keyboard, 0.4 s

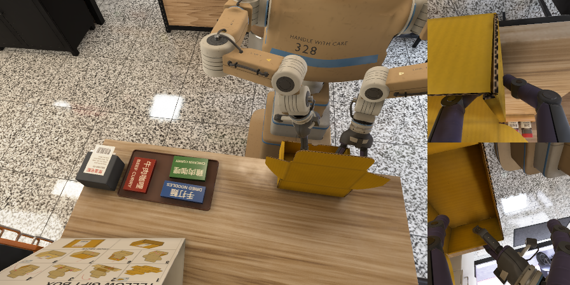R 258 752 446, 41 91 6, 35 -22 91, 126, tips 0 -74 146, 0 74 147. L 371 838 362, -14 83 -54, 97 1 -23, 5, tips 0 12 145, 0 -9 145. Base. Camera 882, -7 86 50, 100 8 0

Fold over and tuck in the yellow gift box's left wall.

R> d1 r1 w1 L> d1 w1 x4 B 7 -4 0.0
